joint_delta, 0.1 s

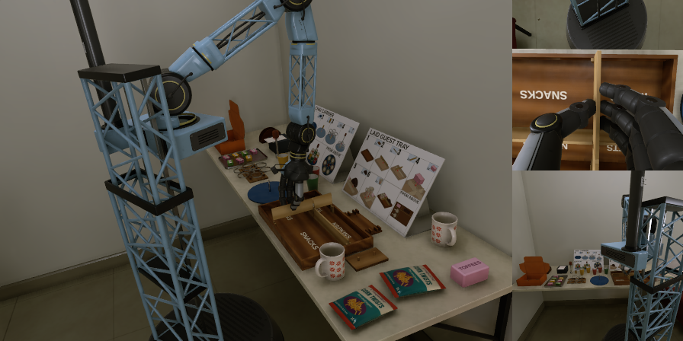R joints 31 56 -2 131 -18 6 -76, 357 -214 96, -22 7 -97, 47 88 -4, 0, tips 0 -13 175, 30 10 177, 0 10 178, -30 11 178. Torso joints 686. Base. Camera -603 -1088 822, 62 68 -40, 70 -71 -12

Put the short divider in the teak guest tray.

R508513509479500529498500t500525488i500484492m500482492r500485493 B500500500
